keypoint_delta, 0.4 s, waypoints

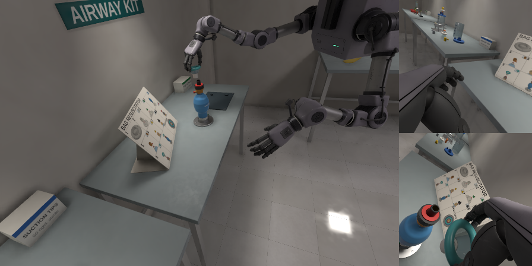R -69 334 1080, -9 99 7, -69 -1 -73, 74, tips 15 5 124, 25 94 125, 5 94 125, -12 42 56, -28 40 51. L 190 520 615, -59 64 49, 63 -1 78, 96, tips 15 26 117, 27 -119 116, 5 -119 117, -17 -119 114, -42 -113 95. Base. Camera 654, -7 60 80, 99 12 0

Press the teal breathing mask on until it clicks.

R502478456463494510497497519t501519500i499489501m500491500r500500500l500500500 L500500500t500500500i500500500r500500500l500499500 B500500500
